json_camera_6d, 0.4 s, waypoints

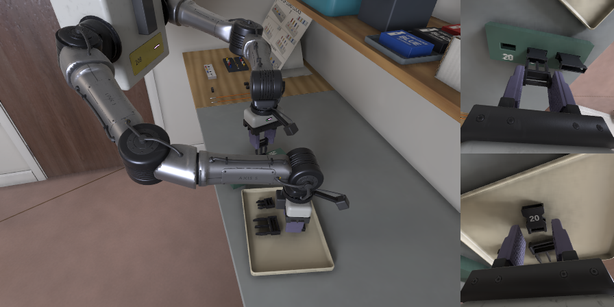R 156 165 728, 2 75 66, -6 66 -75, 41. L 90 -40 830, 2 75 66, -89 31 -33, 38. Camera 642, -2 -75 -66
{"right": {"position": [0.156, 0.165, 0.728], "rotation": [0.998, 0.022, -0.054, -0.055, 0.661, -0.748], "gripper": 0.041}, "left": {"position": [0.090, -0.040, 0.830], "rotation": [0.452, 0.583, -0.675, -0.892, 0.311, -0.328], "gripper": 0.038}}

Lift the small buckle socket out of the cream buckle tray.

{"right": {"position": [0.156, 0.175, 0.736], "rotation": [0.998, 0.028, -0.060, -0.063, 0.661, -0.748], "gripper": 0.041}, "left": {"position": [0.091, -0.035, 0.835], "rotation": [0.458, 0.579, -0.675, -0.889, 0.316, -0.332], "gripper": 0.028}}
